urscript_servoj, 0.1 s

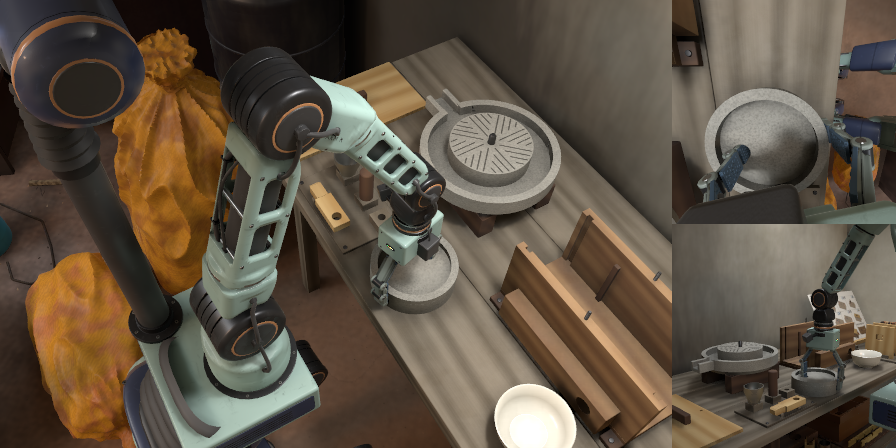R joints -3 11 2 137 0 32 80, 347 30 23, 1 1 -100, -97 -25 -1, 112. Torso joints 240. Base. Camera -54 -475 1070, 27 52 -81, 87 -49 -2
servoj([-0.0586, 0.1888, 0.0327, 2.3935, 0.0029, 0.5498, 1.4044])
rq_move(48)
set_torso([0.240])
set_base([0.000, 0.000, 0.0000])

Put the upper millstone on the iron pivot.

servoj([-0.1984, 0.1925, -0.1148, 2.3896, 0.0496, 0.5596, 1.3518])
rq_move(65)
set_torso([0.239])
set_base([0.000, 0.000, -0.0001])
